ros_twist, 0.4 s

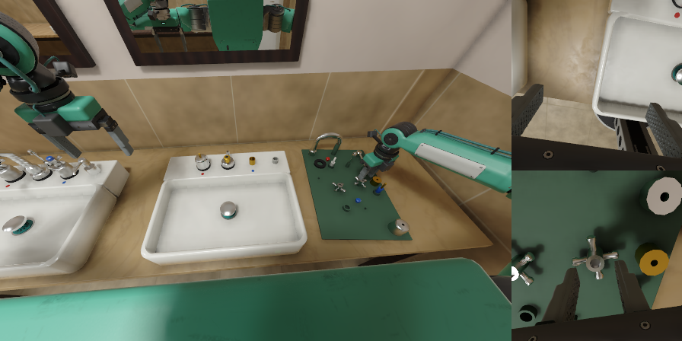R 526 -494 74, 0 -1 -100, 23 -97 1, 38. L 446 332 351, 0 1 -100, 0 -100 -1, 110. Base. Camera 131 -6 629, 63 -5 -77, -8 -100 0

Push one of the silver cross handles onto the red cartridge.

right_twist: {linear: {x: 0.004, y: 0.002, z: -0.057}, angular: {x: 0.00, y: 0.00, z: 0.03}}
right_gripper: {position: 0.038}
left_twist: {linear: {x: 0.000, y: 0.000, z: 0.000}, angular: {x: 0.00, y: 0.00, z: 0.00}}
left_gripper: {position: 0.110}
cmd_vel: {linear: {x: 0.000, y: 0.000}, angular: {z: 0.000}}
